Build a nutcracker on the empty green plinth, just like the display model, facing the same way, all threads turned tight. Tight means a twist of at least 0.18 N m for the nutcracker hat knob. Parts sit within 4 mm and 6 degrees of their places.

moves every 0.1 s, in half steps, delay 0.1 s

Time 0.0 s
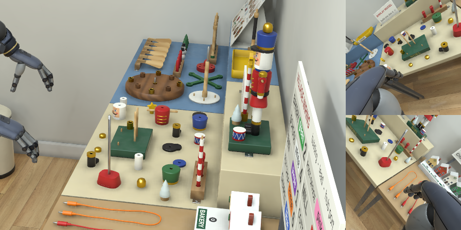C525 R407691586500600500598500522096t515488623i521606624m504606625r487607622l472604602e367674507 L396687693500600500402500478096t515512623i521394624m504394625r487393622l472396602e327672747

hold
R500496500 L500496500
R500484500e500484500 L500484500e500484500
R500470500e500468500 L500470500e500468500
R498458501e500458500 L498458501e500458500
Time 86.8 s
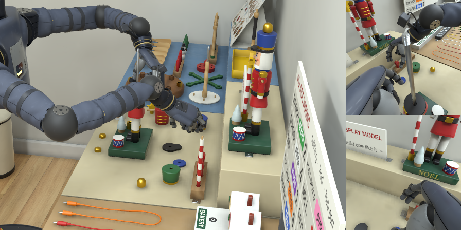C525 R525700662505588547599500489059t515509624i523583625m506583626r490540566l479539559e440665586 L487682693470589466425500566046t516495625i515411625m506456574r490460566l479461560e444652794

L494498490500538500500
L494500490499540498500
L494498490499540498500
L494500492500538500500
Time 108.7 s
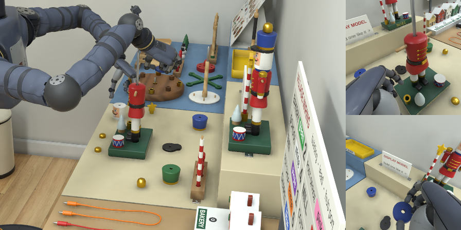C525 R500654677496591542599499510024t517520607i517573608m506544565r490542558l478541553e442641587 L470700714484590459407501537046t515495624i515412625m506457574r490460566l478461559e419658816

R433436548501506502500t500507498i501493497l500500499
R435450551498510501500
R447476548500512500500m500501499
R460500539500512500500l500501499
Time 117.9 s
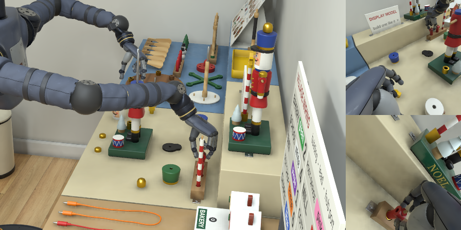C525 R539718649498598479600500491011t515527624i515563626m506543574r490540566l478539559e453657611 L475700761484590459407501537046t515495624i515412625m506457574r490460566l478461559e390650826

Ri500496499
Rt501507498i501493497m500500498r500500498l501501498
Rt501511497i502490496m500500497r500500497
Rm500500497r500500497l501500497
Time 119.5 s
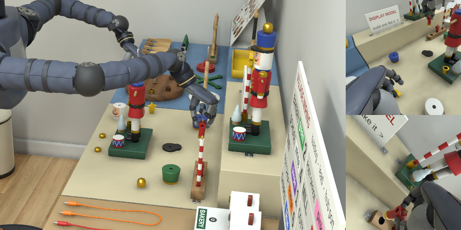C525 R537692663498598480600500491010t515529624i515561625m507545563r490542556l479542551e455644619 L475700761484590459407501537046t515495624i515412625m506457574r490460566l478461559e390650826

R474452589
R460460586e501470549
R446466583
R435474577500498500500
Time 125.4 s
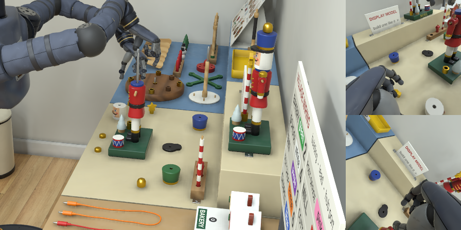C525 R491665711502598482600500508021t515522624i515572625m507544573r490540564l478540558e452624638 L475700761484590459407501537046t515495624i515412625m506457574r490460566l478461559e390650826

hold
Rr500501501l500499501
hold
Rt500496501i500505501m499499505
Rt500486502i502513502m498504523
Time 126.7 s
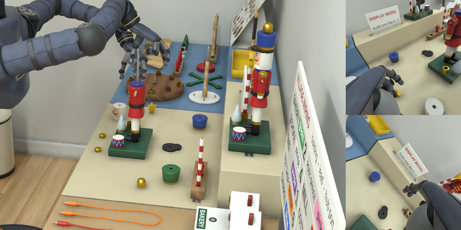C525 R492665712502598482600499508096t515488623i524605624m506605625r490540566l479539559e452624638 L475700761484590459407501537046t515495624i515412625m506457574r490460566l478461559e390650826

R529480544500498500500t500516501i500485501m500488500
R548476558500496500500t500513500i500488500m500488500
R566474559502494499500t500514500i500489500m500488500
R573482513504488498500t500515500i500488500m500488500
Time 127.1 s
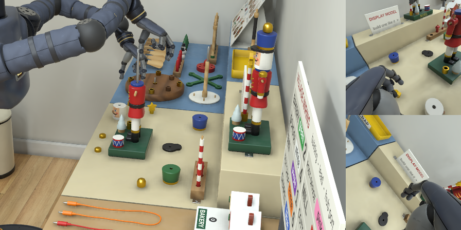C525 R500661721502598482599500510068t515506624i523588625m506589625r490540566l479539559e450624653 L475700761484590459407501537046t515495624i515412625m506457574r490460566l478461559e390650826

R569492453504480500500t500514500i500489500m500488500e510504457
R562502411506478500500t500510500i500488500m500488500
R547506396506478500500t500509500i500488500m500488500
R536508394504480500500t500498500i500498500m500498500
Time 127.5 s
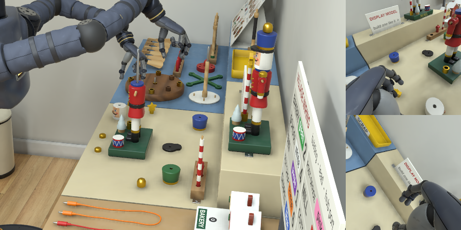C525 R514660711504599485597500524036t515522624i523573626m506574625r490540566l479539559e453626637 L475700761484590459407501537046t515495624i515412625m506457574r490460566l478461559e390650826

R529510399504482500500t500504499i500498499m500497499r500500499l500500499
R526512398505482502500t500503500i500496500m500495500r500500501l500500501e496522398
R525512394503482503500t500503500i500495500m500495500r500500501l500500501e488520403
R524514392503482503500t500503500m500496500e485524413
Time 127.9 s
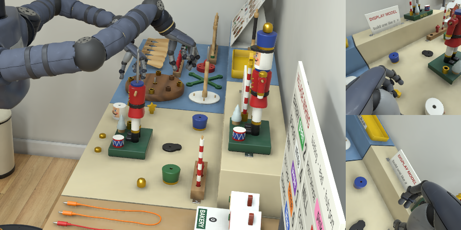C525 R521662688505599489593500538027t515526624i524568625m506568625r490540566l479539560e452631615 L475700761485590459407501537046t515495624i515412625m506457574r490460566l478461559e390650826

R522514393503482503500t500504499r500500499l500500499e480528417
R521514396503480503500t500501500r500500499l500500499e481528428
R521514396503480503500t500501500i500498500m500499500e477528434
R521516396503482503500t500499501i500499500m501500500e479526446
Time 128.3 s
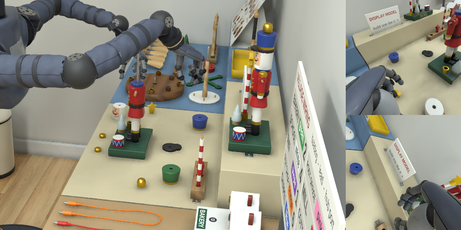C525 R526665665504600492586500551022t515529624i523566625m506565625r490540566l478539559e448637599 L475700761485590459407501537046t515495624i515412625m506457574r490460566l478461559e390650826

R521516396503480503500m500500501r500500501e481524456
R523518395503478503500m500501500e480524463
R523522395503478503500e487524475
R522528397503476503500e495522487
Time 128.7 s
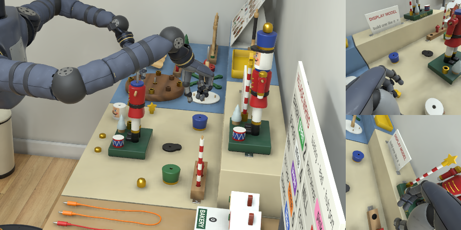C525 R531669641503600496577500564022t515528625i523565625m506566625r490540566l478539559e444643591 L475700761484590459407501537046t515495624i515412625m506457574r490460566l478461559e390650826

R522532402504472505500e502516506
R517536417504470505500e511512521
R513542443503470503500e521506535
R507530469501480502500m500499500e517500530
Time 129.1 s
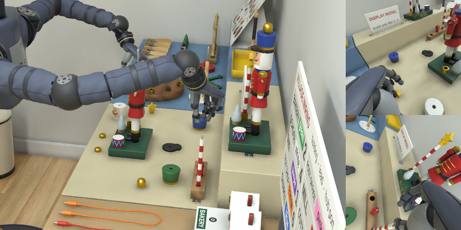C525 R535677622500600500562500579023t515528625i523565625m506566625r490540566l478539559e447645594 L475700761485590459407501537046t515495624i515412625m506457574r490460566l478461559e390650826

hold
hold
hold
hold
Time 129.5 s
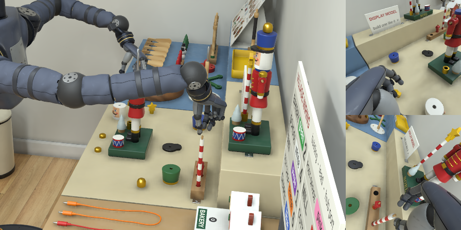C525 R535679620500600500557500582022t515528625i523565625m506565625r490540566l478539559e448645596 L475700761484590459407501537046t515495624i515412625m506457574r490460566l478461559e390650826

hold
R502524499
R502544499t500505500i500496500m500496500
R499550498t500506500i500495500
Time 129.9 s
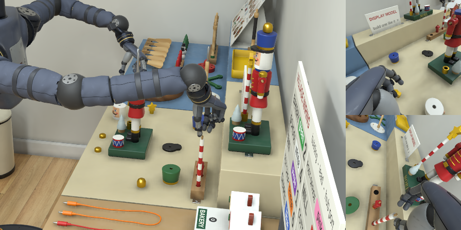C525 R536684620500600500557500582020t515529625i524564625m506564625r490540566l478539559e447648596 L475700761484590459407501537046t515495624i515412625m506457574r490460566l478461559e390650826

R499540498t500506500i500495500m500495500
R499524498t500506500i500495500m500495500
R500506500t500505500i500495500m500495500
Rt500505500i500494500m500495500
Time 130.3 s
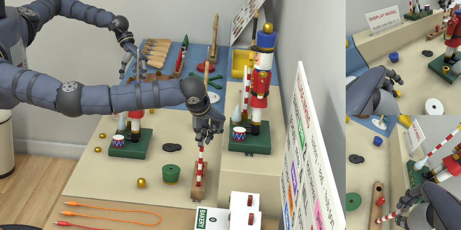C525 R536690619500600500557500582007t515536625i524558626m506558625r490540566l478539559e447651595 L475700761484590459407501537046t515495624i515412625m506457574r490460566l478461559e390650826

Rt500501500i500497500m500495500
Rt500505498i500498499m500499499
Rt501511496i499496498m500498498r500500498l501500499
Rt501516494i499494497m500496497r500500497l501500497
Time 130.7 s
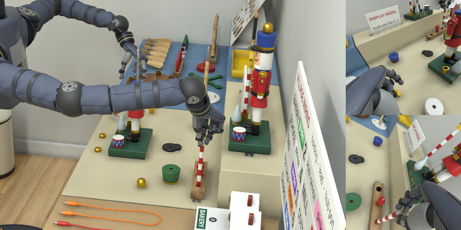C525 R536690619500600500557500582004t515537625i524556626m506557625r490540566l479539559e447651595 L475700761484590459407501537046t515495624i515412625m506457574r490460566l478461559e390650826

Rt501511497i499495498
Rt501510497i498494498r500500497l501500497
Rm499495498r500500497
R500498500r500500497l500500498
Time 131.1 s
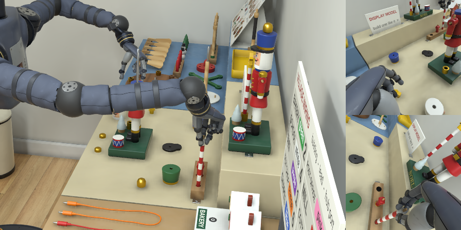C525 R536690619500600500557500582003t515538624i524556626m507557625r490540562l479539556e447651595 L475700761484590459407501537046t515495624i515412625m506457574r490460566l478461559e390650826

R500480500r500500497l500500498
R498460501
R498450501t502511497r500501497l500501498
R493448505t502511496
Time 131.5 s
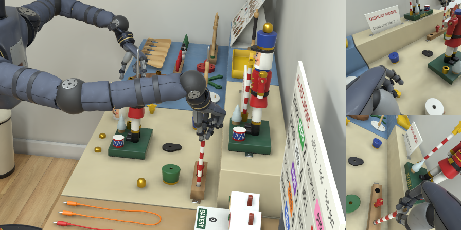C525 R536683619500600500557500582003t515538624i524556626m506556625r490540559l479540553e447648595 L475700761484590459407501537046t515495624i515412625m506457574r490460566l478461559e390650826

R480440519l500501498
R463432531t502512496r500501498l500501499
R447436544i499493497m500494497l500501499e472480453
R434444554t501513496i499492497r499501499l500501499
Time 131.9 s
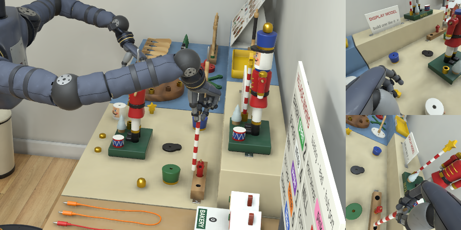C525 R528669626500600500557500582003t515539624i524556626m506556625r490541557l478541551e443644589 L475700761484590459407501537046t515495624i515412625m506457574r490460566l478461559e390650826

R428456561t501513495r499502499
R427462563
R426466566m500493497
R424468567
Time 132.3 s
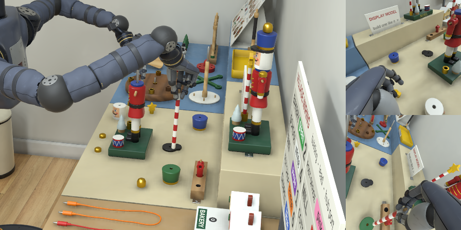C525 R512660640501600500557500582002t515539624i525555625m506556625r490543556l478542551e438642581 L475700761484590459407501537046t515495624i515412625m506457574r490460566l478461559e390650826

R423472565
R424476567e489486489
R424476567e494480496
R424478567e499480503
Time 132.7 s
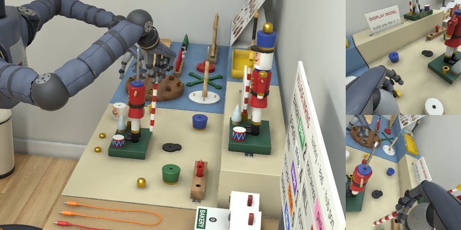C525 R495654654500600500557500582002t515539624i525555625m506556625r490543556l478542551e436639579 L475700761484590459407501537046t515495624i515412625m506457574r490460566l478461559e390650826

R422480567
R423480569
R425480570
R428484571
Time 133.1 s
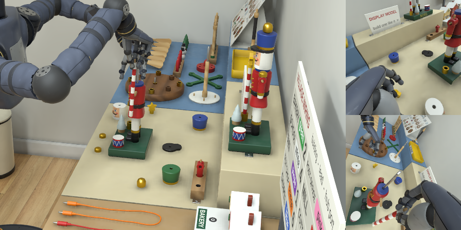C525 R478650670500600500557500582002t515539624i525555625m506556625r490543556l478542551e437634582 L475700761484590459407501537046t515495624i515412625m506457574r490460566l478461559e390650826

R430488575
R431490579e520464543
R439496582
R449506584
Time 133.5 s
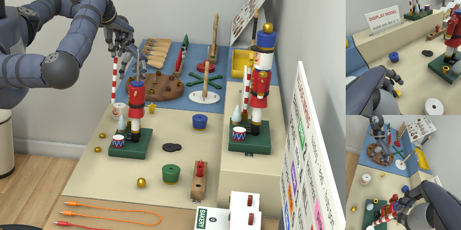C525 R463648687500600500557500582002t515539624i525555625m506556625r490543556l478542551e442627591 L475700761484590459407501537046t515495624i515412625m506457574r490460566l478461559e390650826

R478524583
R511544578
R545558559
R565566540
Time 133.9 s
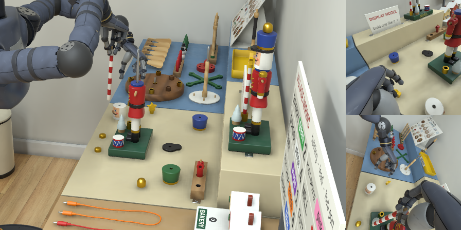C525 R464657704500600500557500582002t515539624i525555625m506556625r490543556l478542551e449629605 L475700761484590459407501537046t515495624i515412625m506457574r490460566l478461559e390650826

R568570528
R561570522e514536522
R544562516
R525550509
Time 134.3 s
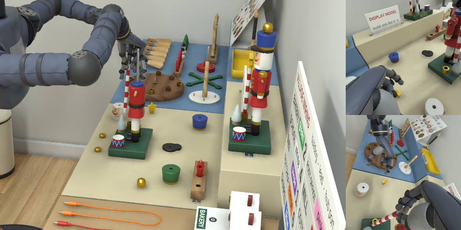C525 R476671709499600500557501582002t515539624i525555625m506556625r490543556l478542551e452637610 L475700761484590459407501537046t515495624i515412625m506457574r490460566l478461559e390650826

R512528502
R504510498
hold
Rt502512496i497493497m499492496
